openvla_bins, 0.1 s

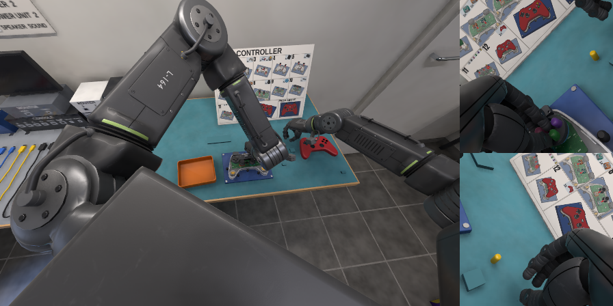R 247 -63 639, 0 52 85, -60 -68 42, 9, tips 12 28 104, 20 50 105, 6 50 105, -8 33 56, -18 33 50. L 100 10 598, -4 52 85, 12 85 -51, 2, tips 12 -32 105, 20 -45 105, 5 -48 105, -8 -34 53, -18 -33 49. Base. Head 29 59. Camera 567, 0 -52 -86

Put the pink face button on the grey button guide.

128 128 128 128 128 128 29 128 128 128 128 128 128 128 128 128 128 128 128 128 128 128 128 128 128 128 128 128 0 128 128 128 128 128 128 128 128 128 128 128 128 128 128 128 128 128 128 128 128
